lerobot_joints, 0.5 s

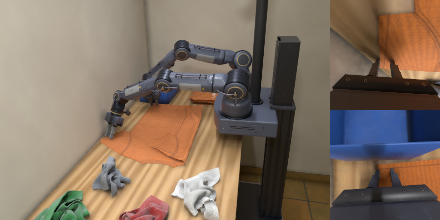R joints -19 83 -42 58 -4 51 102, 613 -252 17, -1 -43 -90, -100 1 0, 29. L joints -2 91 3 27 -57 59 -95, 735 211 17, 26 40 -88, -84 54 -1, 30. Torso joints 571. Base. Camera 26 1501 809, 26 -87 -41, -96 -26 -5
{"right_j1.pos": -18.8, "right_j2.pos": 82.7, "right_j3.pos": -42.3, "right_j4.pos": 58.0, "right_j5.pos": -3.6, "right_j6.pos": 50.9, "right_j7.pos": 102.0, "right_grip.pos": 27, "left_j1.pos": -2.2, "left_j2.pos": 90.6, "left_j3.pos": 3.1, "left_j4.pos": 26.7, "left_j5.pos": -56.8, "left_j6.pos": 59.2, "left_j7.pos": -94.7, "left_grip.pos": 27, "t1.pos": 571.1, "forward.pos": 0.0, "left.pos": 0.0, "turn_left.pos": 0.0}

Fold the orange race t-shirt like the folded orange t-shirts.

{"right_j1.pos": -18.9, "right_j2.pos": 82.6, "right_j3.pos": -42.1, "right_j4.pos": 59.1, "right_j5.pos": -3.5, "right_j6.pos": 49.8, "right_j7.pos": 102.0, "right_grip.pos": 18, "left_j1.pos": -2.0, "left_j2.pos": 90.3, "left_j3.pos": 2.9, "left_j4.pos": 27.9, "left_j5.pos": -56.9, "left_j6.pos": 58.6, "left_j7.pos": -94.2, "left_grip.pos": 17, "t1.pos": 570.5, "forward.pos": 0.3, "left.pos": 0.0, "turn_left.pos": 0.0}
